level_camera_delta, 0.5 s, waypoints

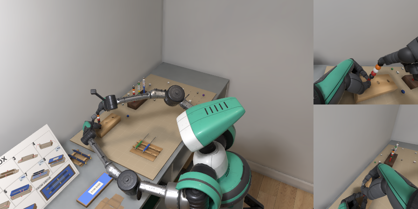R -320 921 1213, -58 81 11, 19 0 98, 1, tips 15 35 124, 16 56 125, 6 44 64, -9 41 57, -21 41 52. L -331 1016 1205, 44 52 73, 86 0 -52, 0, tips 15 -36 124, 16 -55 126, 7 -45 62, -10 -43 56, -22 -41 51. Base. Camera 1092, 0 58 81, 100 -1 0

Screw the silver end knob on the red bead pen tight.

R500501501500459499503t500497500i500503500m500500501r501499501l500500501 L500500500t501489497i502512496m500500500r500501500l500500500 B500500500
